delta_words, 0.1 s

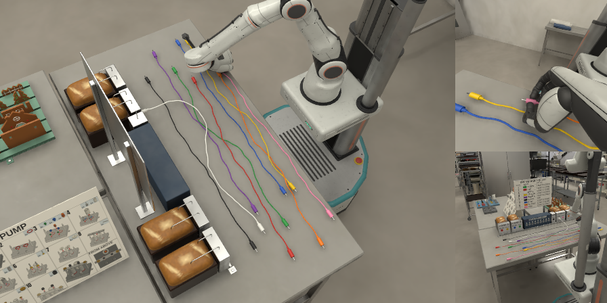R -9 1587 1366, -22 90 37, 87 1 50, 0, tips 26 52 153, 26 84 155, 9 61 106, -14 57 93, -31 56 84. Base. Camera 1583, 3 86 51, 100 -4 0

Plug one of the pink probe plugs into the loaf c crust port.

R right 4 down 10 away 3 tipaway 0t499505498i500494498m500499496r500500497l501501498 B500500500
